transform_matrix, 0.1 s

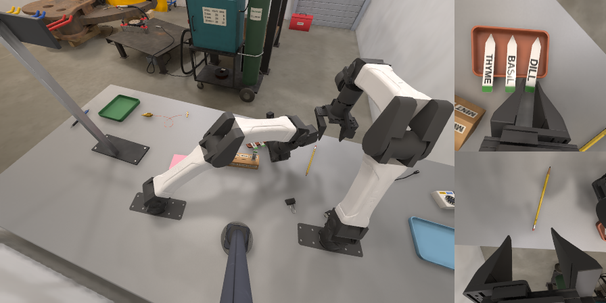R 396 -297 121, -4 -2 -100, -9 100 -2, 75. L 414 -85 22, 38 17 -91, 39 -92 -1, 22. Camera -89 13 634, 56 11 -82, 19 -98 0
right matrix: -0.995 -0.095 -0.035 0.396 -0.094 0.995 -0.025 -0.297 0.037 -0.021 -0.999 0.121; gripper: 0.075
left matrix: 0.842 0.389 0.375 0.414 0.351 -0.921 0.168 -0.085 0.411 -0.010 -0.912 0.022; gripper: 0.022

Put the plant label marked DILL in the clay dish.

left matrix: 0.841 0.389 0.375 0.414 0.351 -0.921 0.168 -0.085 0.411 -0.009 -0.912 0.021; gripper: 0.030
